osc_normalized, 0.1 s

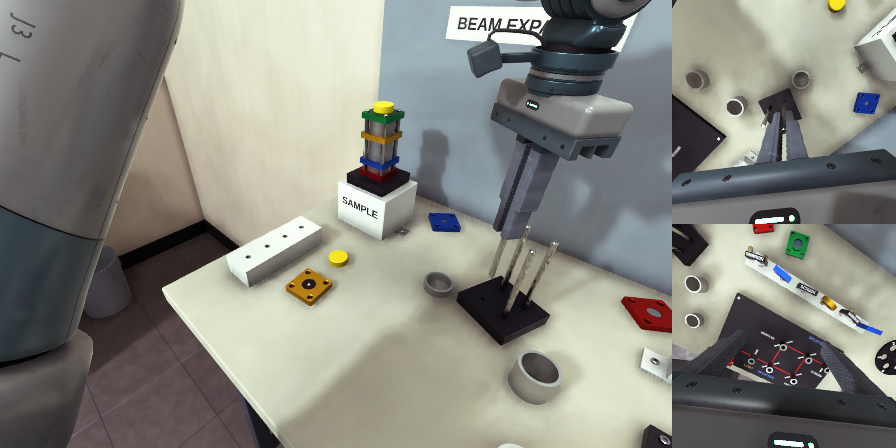R 365 -374 239, 0 0 -100, 0 -100 0, 128. L 536 -38 156, 0 0 -100, 84 54 0, 7. Base. Head 23 35. Camera 134 33 397, 76 32 -57, 39 -92 0

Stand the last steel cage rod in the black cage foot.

[0.000, 0.000, 0.000, 0.000, 0.000, 0.000, -1.00, 0.001, 0.002, -0.057, 0.000, 0.000, 0.000, 1.00, 0.000, 0.000, 0.000, 0.000, 0.000]
